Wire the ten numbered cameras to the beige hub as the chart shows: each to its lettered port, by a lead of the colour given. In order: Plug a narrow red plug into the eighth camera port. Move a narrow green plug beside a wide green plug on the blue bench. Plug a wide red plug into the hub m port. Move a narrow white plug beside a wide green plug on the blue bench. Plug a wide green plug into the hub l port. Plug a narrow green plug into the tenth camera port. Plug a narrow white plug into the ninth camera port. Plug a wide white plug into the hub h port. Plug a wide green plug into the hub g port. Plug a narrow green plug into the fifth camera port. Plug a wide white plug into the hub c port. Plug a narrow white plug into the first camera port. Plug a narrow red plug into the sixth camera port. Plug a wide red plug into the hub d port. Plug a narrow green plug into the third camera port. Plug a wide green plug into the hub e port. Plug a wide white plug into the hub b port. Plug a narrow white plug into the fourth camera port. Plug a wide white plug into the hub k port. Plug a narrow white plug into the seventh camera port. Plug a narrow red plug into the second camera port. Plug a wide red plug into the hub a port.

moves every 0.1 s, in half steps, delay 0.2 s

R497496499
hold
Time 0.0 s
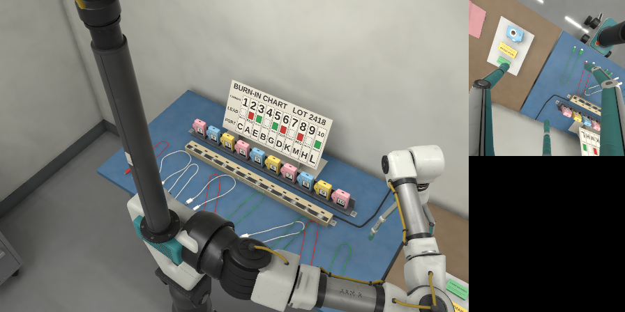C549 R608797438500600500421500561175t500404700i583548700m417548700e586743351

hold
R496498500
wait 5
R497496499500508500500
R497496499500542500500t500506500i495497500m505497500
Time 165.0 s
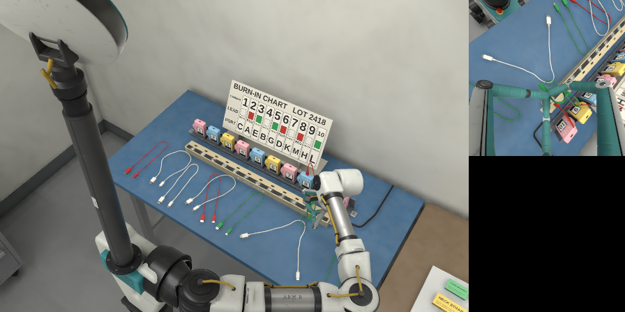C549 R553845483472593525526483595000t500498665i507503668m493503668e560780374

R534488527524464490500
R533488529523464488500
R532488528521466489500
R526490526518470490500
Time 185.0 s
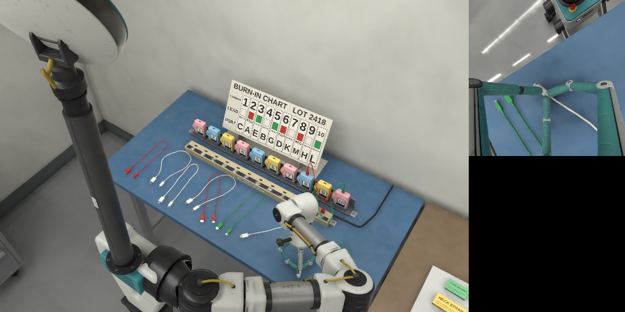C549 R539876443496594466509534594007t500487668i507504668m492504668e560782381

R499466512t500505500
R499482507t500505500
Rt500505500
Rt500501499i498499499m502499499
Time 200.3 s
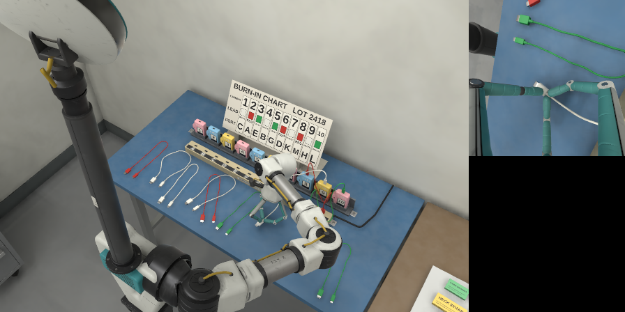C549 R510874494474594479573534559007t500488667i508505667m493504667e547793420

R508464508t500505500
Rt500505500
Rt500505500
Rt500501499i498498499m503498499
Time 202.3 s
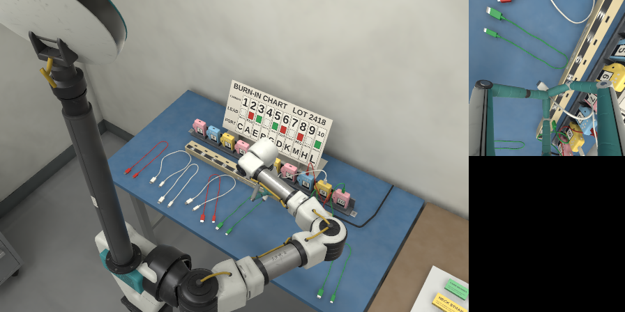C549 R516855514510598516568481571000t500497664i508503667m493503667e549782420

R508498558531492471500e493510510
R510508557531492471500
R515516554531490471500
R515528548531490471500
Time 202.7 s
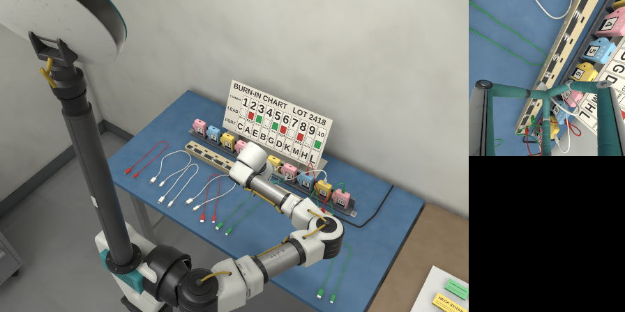C549 R519854526526590535558456569000t500497664i508503667m493503667e548784422

R516538541529490472500
R514544531522494480500
R512544523512496488500
R507530512
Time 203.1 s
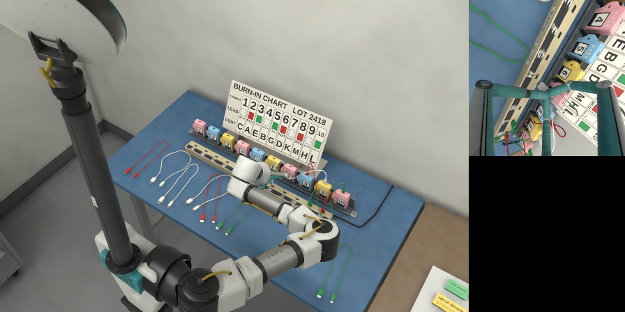C549 R523860535537578551546437563000t500498664i508503667m493503667e546791423

R502514504
hold
hold
R497502499499492498500e506492493
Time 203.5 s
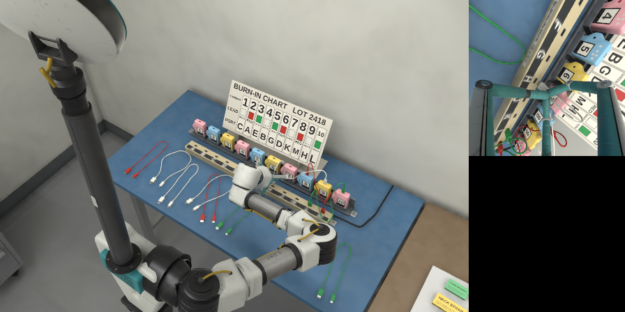C549 R524864537538576553544435562000t500497664i508503667m493503667e545794423

R496506500498486496500
R497506499498480495500
R497508499498480495500
R497508499498486496500
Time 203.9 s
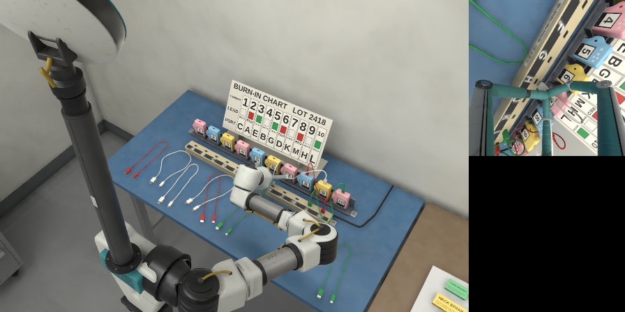C549 R524865537536576555539435565000t500497664i508503667m493503667e546793422

R496506500
R496504500
hold
hold
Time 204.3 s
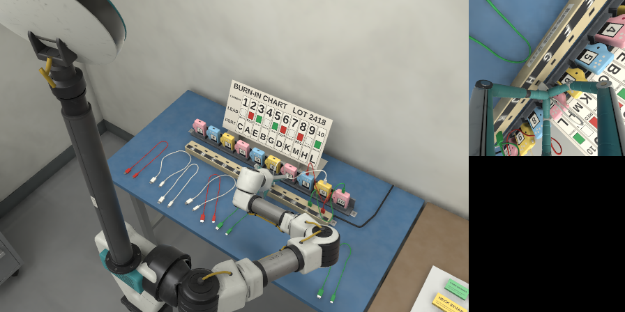C549 R524866537534575556533434568000t500498664i508503667m493503667e547793421

R497498499
R497494499
R497494499
R497494497
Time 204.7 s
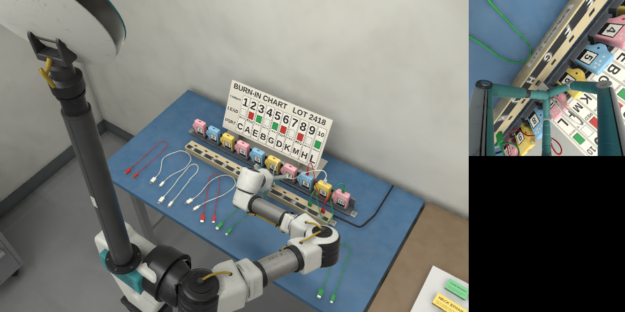C549 R524866537534576556533435568000t500498664i507503667m493503667e547793420

R497496497
R497498497
R497504499
R497506499
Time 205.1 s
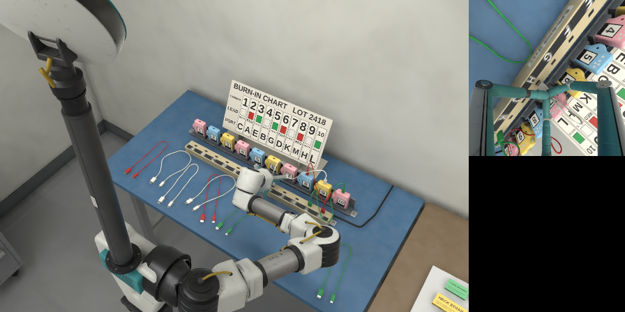C549 R524865537534575556534435568000t500498664i507503667m493503667e547793420

R498506501
R497506499
hold
hold
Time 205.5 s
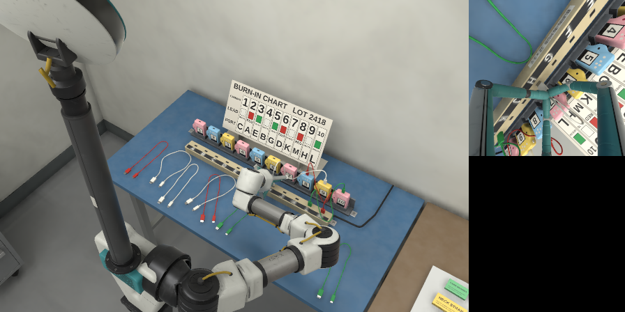C549 R524866537534575556534434568000t500498664i508503667m493503667e547794420

hold
R497508499
R497514499
R497518499
R497522499
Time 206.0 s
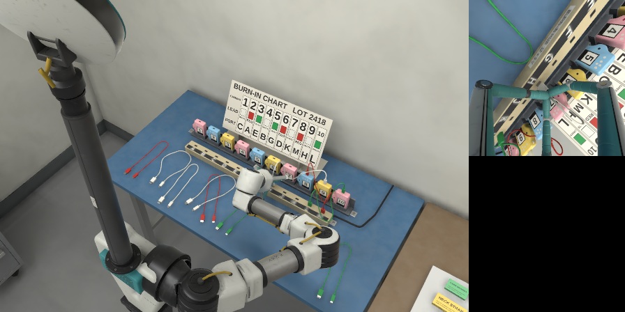C549 R524866537534575556534434568000t500498664i507504667m493504667e547794420

R497522499
R498524496e498506501
hold
hold
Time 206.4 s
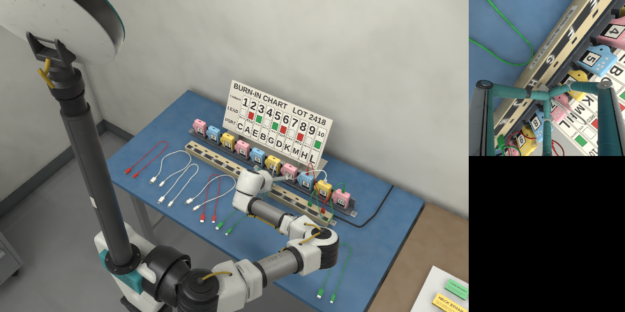C549 R523868537534575557533434567000t500499663i507505667m493505666e546795420

hold
R497506499t500502500
R497498499t500499502i494495497m506495497
R497496499t500492503i500499499m500499499
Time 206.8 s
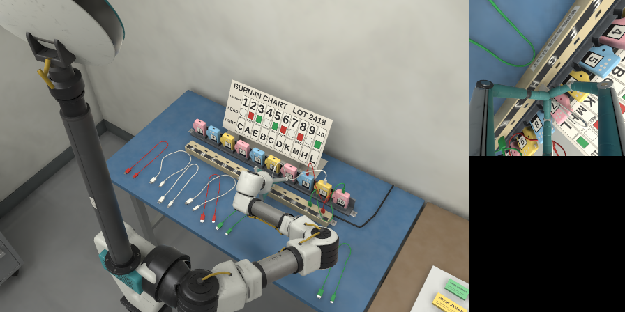C549 R524869536534575557534434567000t500499663i507505667m493505667e546795420

Rt500487504i505502500m495502500
R495496498i505503501m494503501
R495494498t500494502i505503502m495503502
R492484491i502501501m498501501
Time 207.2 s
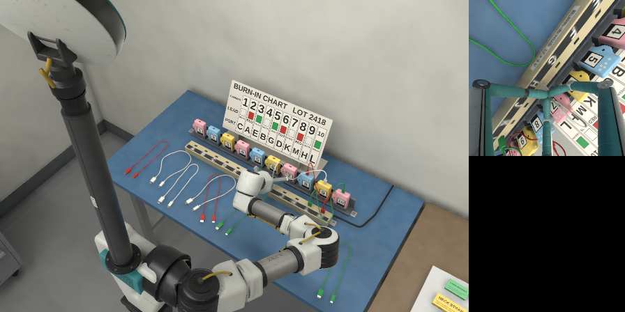C549 R523869536534576556534435568012t500487667i511506667m489506667e547795420

R488474483
R479456468
R473440453498502501500
R476436430489502505500e527452466
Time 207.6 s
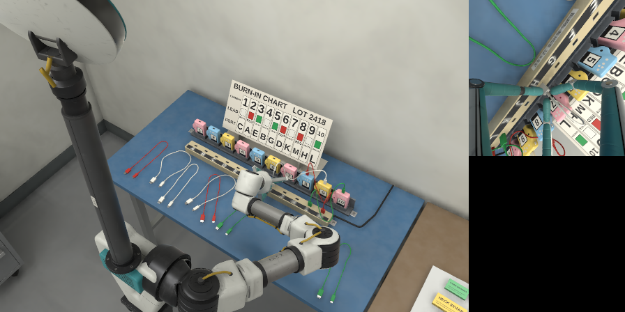C549 R522866534534575556534434568016t500486668i513507668m487507668e548793419

R487440410479500511500
R506454395472500515500
R522466386469500518500
R534476384469500518500
